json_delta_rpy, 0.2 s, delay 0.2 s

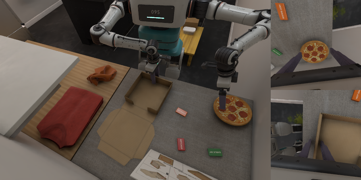R 354 54 22, 1 7 -100, 98 -20 0, 40. L 443 436 105, 4 31 -95, -99 14 1, 128. Base. Camera 948 205 770, -52 -28 -81, -32 94 -11

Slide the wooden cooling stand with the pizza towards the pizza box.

{"left": {"position": {"x": 9.8, "y": 44.3, "z": -2.3}, "rotation": {"roll": 4.9, "pitch": -0.9, "yaw": 0.5}}}
